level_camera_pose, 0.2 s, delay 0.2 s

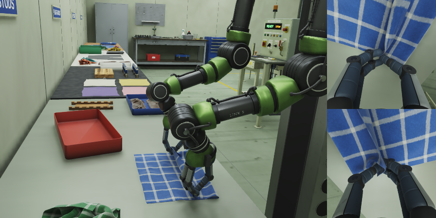R 54 466 1017, -2 100 -4, -100 -2 -1, 0, tips 0 -6 145, 12 3 147, -12 3 148. L 113 466 743, -5 100 6, 92 2 40, 0, tips 0 4 142, 12 -7 145, -12 -1 143. Base. Camera 1316, 1 29 96, 100 -4 0
R513616504498600496400498499000t500500500i500500500m500500500 L528616436495600506592502540000t500500500i500500500m500500500 B500500500

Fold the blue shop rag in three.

R513617504500600497400500500000t500522487i500483490m500480489 L528617436497600506591500541000t500487493i500514494m500509495
